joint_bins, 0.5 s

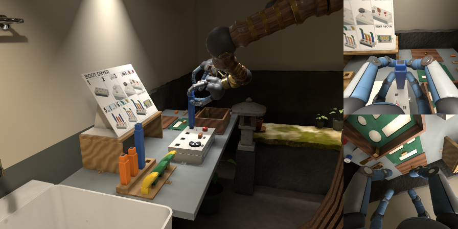R joints 71 94 -119 118 40 -56 60, 680 -458 268, 51 -18 -84, 85 21 48, 70, tips 0 -45 178, 45 0 179, 0 44 179, -45 0 179. L joints -1 71 -116 97 1 -90 -111, 686 -205 251, 91 -11 -40, 20 -74 65, 40, tips 0 27 178, 27 -2 177, 2 -32 177, -31 2 178. Torso joints 542. Base. Camera 416 1149 555, 27 -92 -28, -96 -27 -3

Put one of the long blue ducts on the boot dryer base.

128 128 128 128 128 128 128 91 128 128 128 128 128 128 128 128 128 128 128 128 127 125 126 124 125 130 130 32 128 128 128 128 128 128 128 128 128 128 128 128 128 128 128 128
